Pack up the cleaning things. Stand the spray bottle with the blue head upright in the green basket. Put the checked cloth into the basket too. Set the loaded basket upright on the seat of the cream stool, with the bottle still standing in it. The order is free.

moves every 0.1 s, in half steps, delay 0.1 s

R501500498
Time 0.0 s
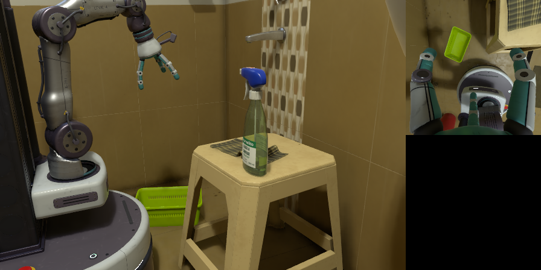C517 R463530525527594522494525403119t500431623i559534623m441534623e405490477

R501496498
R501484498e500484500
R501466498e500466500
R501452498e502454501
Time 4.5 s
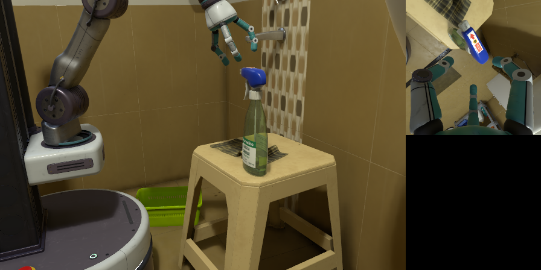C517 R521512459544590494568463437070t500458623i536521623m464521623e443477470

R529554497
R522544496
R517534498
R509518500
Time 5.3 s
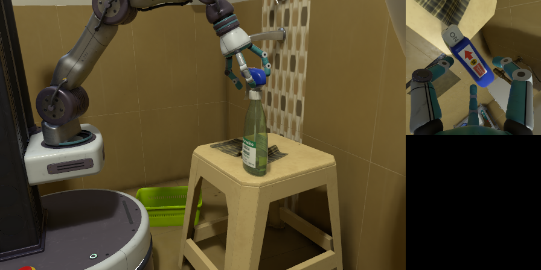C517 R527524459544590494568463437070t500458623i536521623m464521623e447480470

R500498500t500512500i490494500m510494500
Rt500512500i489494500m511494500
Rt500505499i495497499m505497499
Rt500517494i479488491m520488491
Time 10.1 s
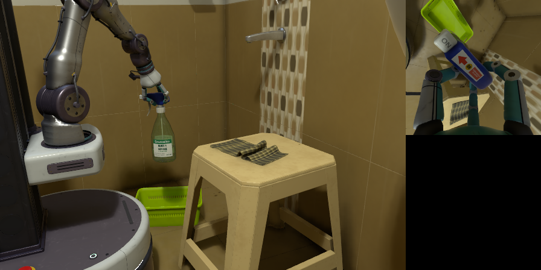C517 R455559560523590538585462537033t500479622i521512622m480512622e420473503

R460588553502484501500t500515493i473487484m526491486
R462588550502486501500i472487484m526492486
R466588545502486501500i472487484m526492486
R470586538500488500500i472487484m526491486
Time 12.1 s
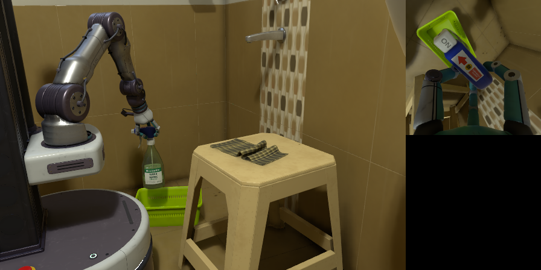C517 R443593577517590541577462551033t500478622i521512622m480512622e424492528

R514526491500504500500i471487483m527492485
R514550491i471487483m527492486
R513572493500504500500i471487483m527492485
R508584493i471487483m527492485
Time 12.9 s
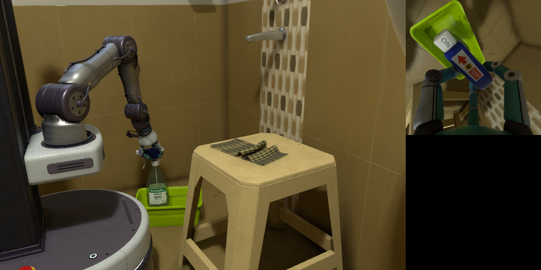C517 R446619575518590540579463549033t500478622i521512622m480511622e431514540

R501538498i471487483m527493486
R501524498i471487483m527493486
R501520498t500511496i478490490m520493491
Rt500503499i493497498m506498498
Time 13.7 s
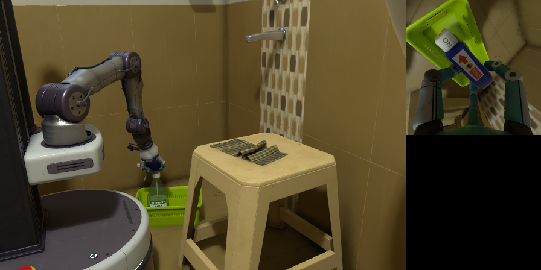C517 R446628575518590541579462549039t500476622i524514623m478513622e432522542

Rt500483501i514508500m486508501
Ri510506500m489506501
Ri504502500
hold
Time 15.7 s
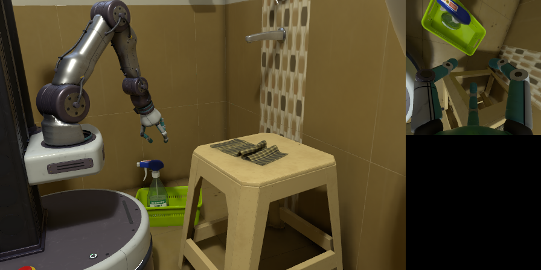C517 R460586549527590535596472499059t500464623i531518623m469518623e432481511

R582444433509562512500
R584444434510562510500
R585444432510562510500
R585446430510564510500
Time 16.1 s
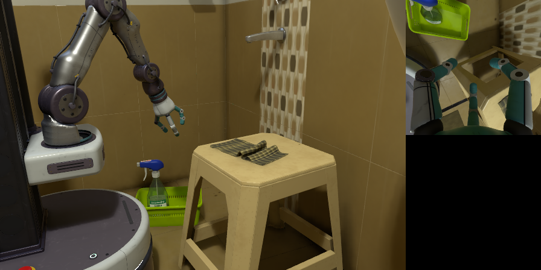C517 R475574536534590528588481456059t500464623i532518623m469518623e432475499

R586450428513564509500
R587456427514564508500
R588462425514566508500
R589468423516568509500
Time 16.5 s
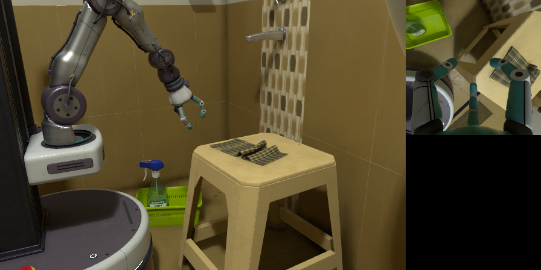C517 R492564523538590520560492420059t500464623i532518623m469518623e434474491

R592474422516568509500
R593482421517568507500
R593490421518566505500
R591496420518566505500
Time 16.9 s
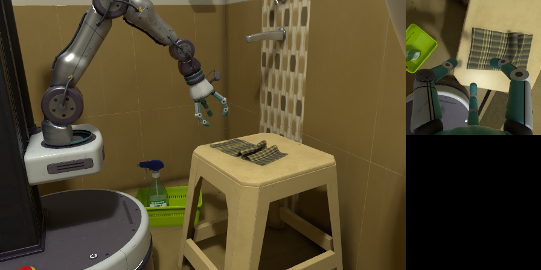C517 R510559508540591512516506401059t500464623i532518623m469518623e442478487

R583502427516560504500
R571508436514552503500
R553508452511538501500
R536508467506526501500
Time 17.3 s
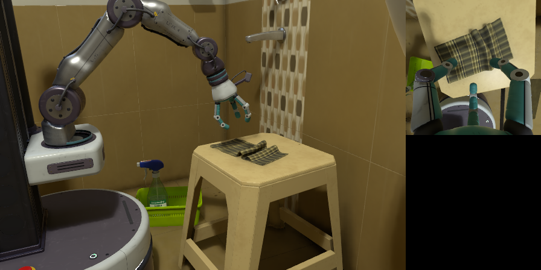C517 R525560494540592506476517404059t500464623i532518623m469518623e452485483

R519504481504512500500
hold
R500500496501500498500
hold
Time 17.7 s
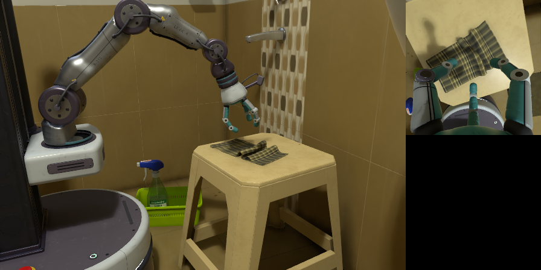C517 R529560491540592505468519407059t500464623i532518623m469518623e454486482

hold
R508508502
R515520501
R521538502
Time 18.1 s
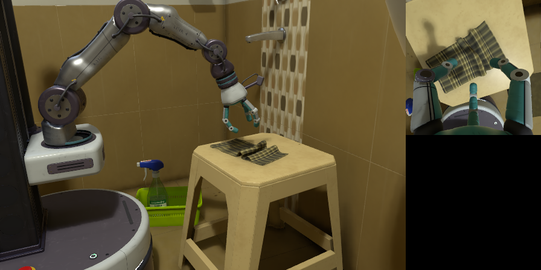C517 R530562491540591505468519407059t500464623i532518623m469518623e455488482

R526550503
R521552502
R512548499
R503540499
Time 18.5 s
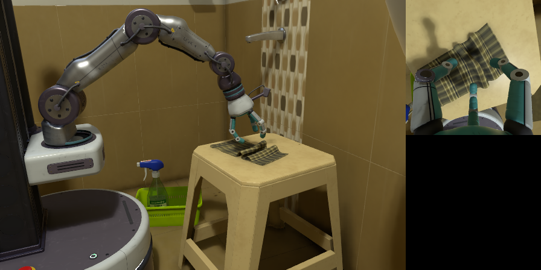C517 R534571492540591505468519407059t500464623i532518623m469518623e461494483

R500530500t500505500i496498500m504497500
R498518499
R498508499t500506500i491495500m505497500
R498504499t500505500i496498500m505497500
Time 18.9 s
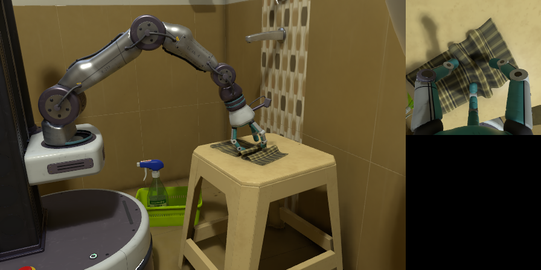C517 R535577492540591505468519407053t500468623i529517623m471516623e463496483

R500504500t500510500i492495500m509495500
R501504498t500505499i495497499m507496498
R501504498t500514495i482489493m518489492
R498504499t500505500i493496500m505497500
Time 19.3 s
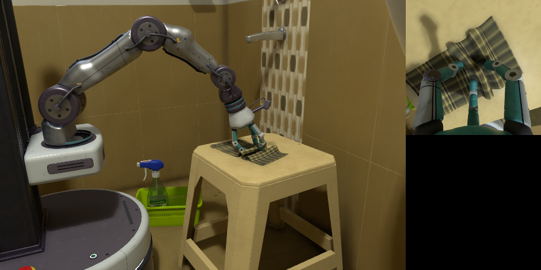C517 R535578492540591505468519407035t500476623i522513623m479512623e463497483

R498504499t500509501i492495501m508496501
R500504500t500506503i495497504m504498504
Rt500502501i498499501m502499501
R498502499t500504500i496498500m504498500
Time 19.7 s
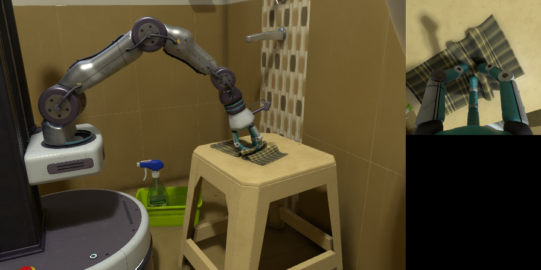C517 R535579492540591505468519407015t500486623i512507624m488507623e464498483

R498500499t500505500i495497500m505497500
Rt500505500m504498500
Rt500505500i495497500m504497500
Rt500505500i494497499m505497500
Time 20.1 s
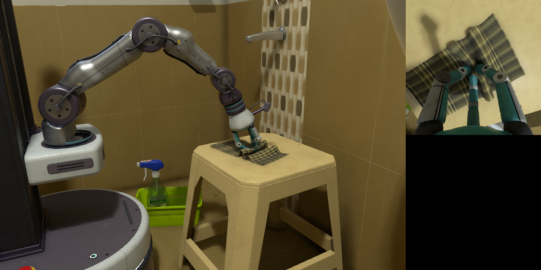C517 R535580492540591505468519407006t500490623i508505624m491505623e464498483

Rt500505500i494496499
Rt500506500i493496499m506497500
Rt500507499i491495501m507496500
Rt500505499i496498498m509495501
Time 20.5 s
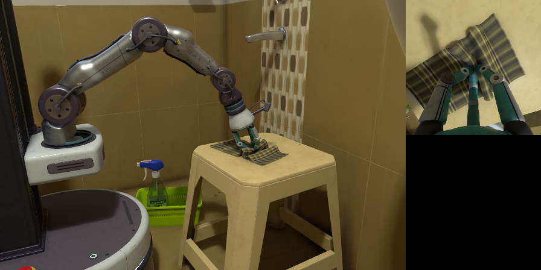C517 R535580492540591505468519407003t500492625i507504626m493504626e464497483

Rt500515492i480489486m520488489
Rt500528480i461478466m534480466
Rt500536467i452472443m540477440
Rt500535467i452472441m540477440
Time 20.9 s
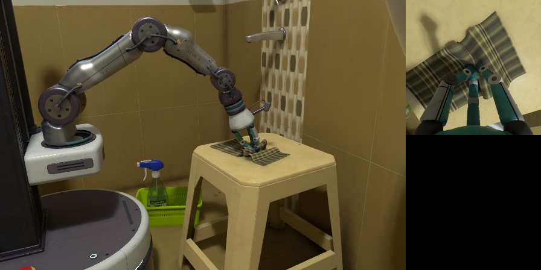C517 R535580492540591505468519407000t500498623i508505628m496502627e464498483

R501496498t500530471i452472439m538478443
R501482498
R500460500m539478444
R500428500
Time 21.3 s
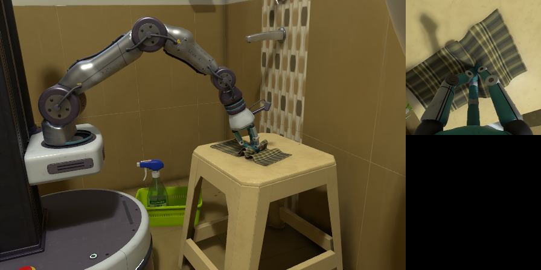C517 R535577492540591505468519407000t500501621i507504628m496502626e462496483

R500404500
R496388503
R493382510500498500500
R487384516500496500500
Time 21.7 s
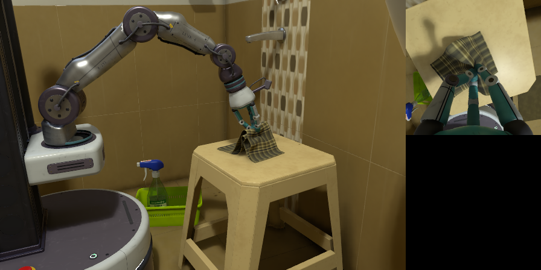C517 R534557492541591505469519407000t500501621i507504628m496502626e456488483

R483396518500494500500
R484420516
R489446512
R494474506500498500500
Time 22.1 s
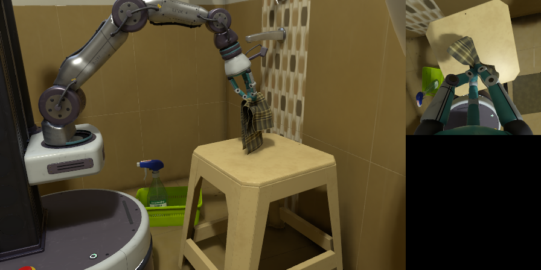C517 R531538496541591506472519406000t500501621i507504628m496502626e451484484

hold
R500498500
hold
hold
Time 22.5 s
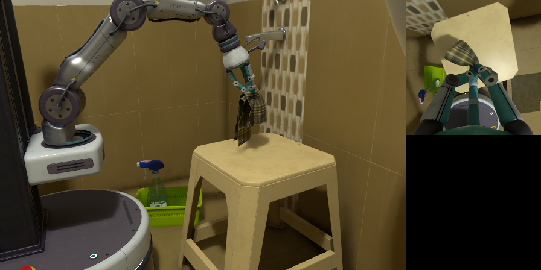C517 R530536497540591506472519406000t500501621i507504628m496502626e451484484

hold
hold
hold
hold
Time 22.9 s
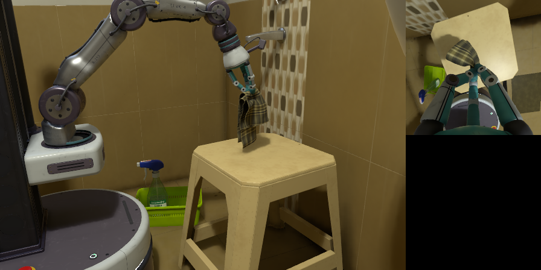C517 R530536497540591506472519406000t500501621i507504628m496502626e451484484

hold
hold
hold
hold
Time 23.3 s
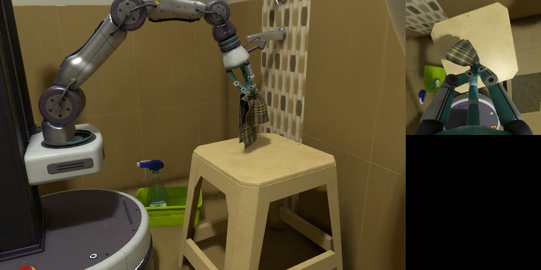C517 R530536497540591506472519406000t500501621i507504628m496502626e451484484

hold
hold
hold
hold
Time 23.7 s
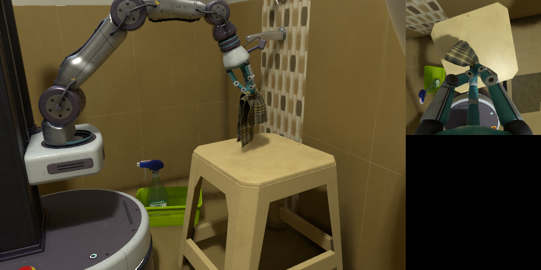C517 R530536497540591506472519406000t500501621i507504628m496502626e451484484

hold
hold
hold
hold
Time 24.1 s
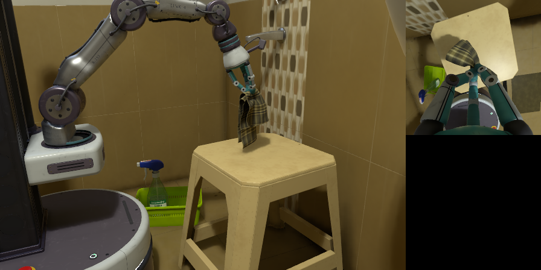C517 R530536497540591506472519406000t500501621i507504628m496502626e451484484

hold
hold
hold
hold
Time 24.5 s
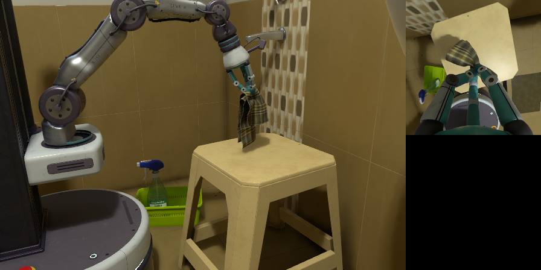C517 R530536497540591506472519406000t500501621i507504628m496502626e451484484

hold
hold
hold
hold
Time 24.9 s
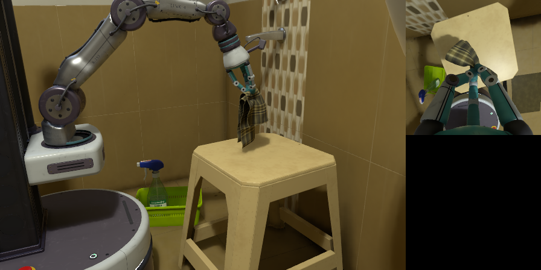C517 R530536497540591506472519406000t500501621i507504628m496502626e451484484

R489500512500496500500
R478498529500492500500
R460496553500484500500
R445498573500478500500
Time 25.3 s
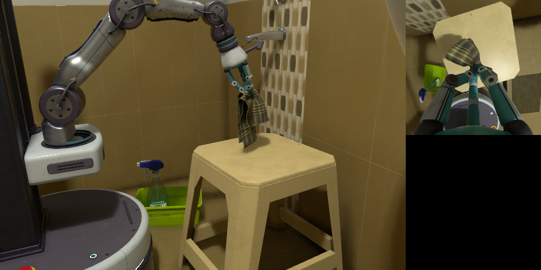C517 R528536501540591508476519405000t500501621i507504628m496502626e448481486

R435500587499474497500
R431506594501472498500
R430514596500470500500
R430522596500468500500
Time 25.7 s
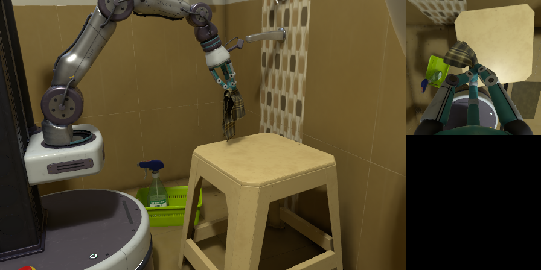C517 R515537518539591515495518402000t500501621i507504628m496503626e439477490

R431534594500468500500t500528473
R433546591500470500500
R436558586500472500500
R440566581501474498500
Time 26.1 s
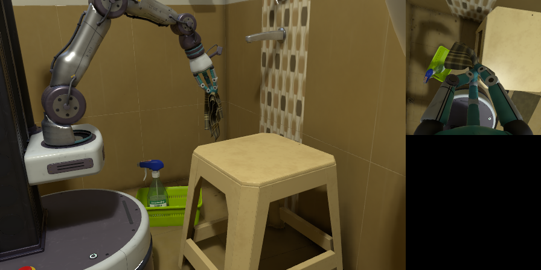C517 R501545537536591522516517403000t500502620i507504628m496502626e435476496

R444576574501474498500
R447584569501476498500
R452590563500480500500
R456596556500482500500
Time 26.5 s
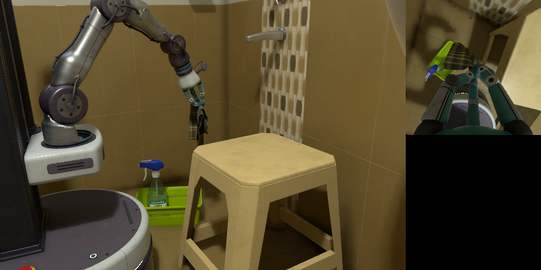C517 R491561552533590528533517407000t500502620i507504628m496503626e437481506

R459598551501482498500
R460600549501482498500
R461600547501484498500
R465600545500486500500
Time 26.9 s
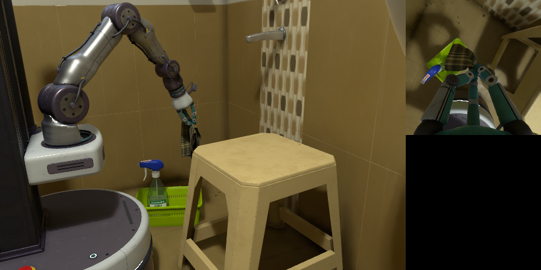C517 R483582563529590532545516412000t500502620i507504628m496503626e441491517

R466598541500486500500
R467596539501486498500
R472594535501488498500
R475588530501490498500
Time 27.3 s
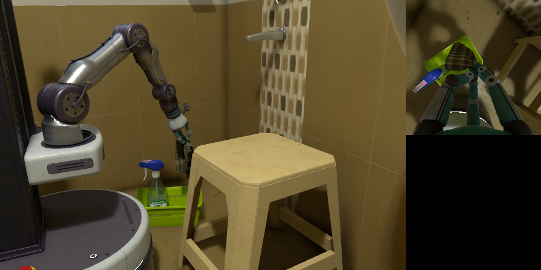C517 R477603571526590534553516417000t500502620i507504628m496503626e443506528

R481570522
R488546514502496501500
R494522506
hold
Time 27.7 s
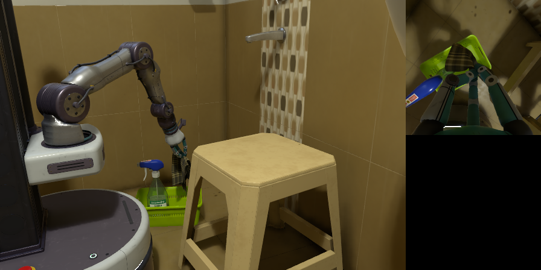C517 R474616576525590535556516419000t500502620i507504628m496503626e443515533

hold
hold
R501498498
hold
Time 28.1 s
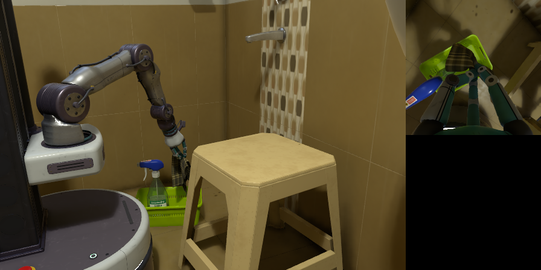C517 R473617576525590536557516419000t500502620i507504628m496503626e443515533

hold
hold
hold
hold
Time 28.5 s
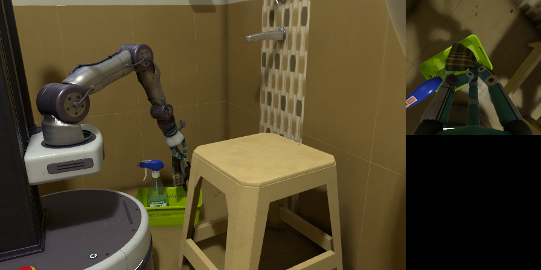C517 R473617576525590536556516419000t500502620i507504628m496503626e443515533

hold
hold
hold
hold
R501514498
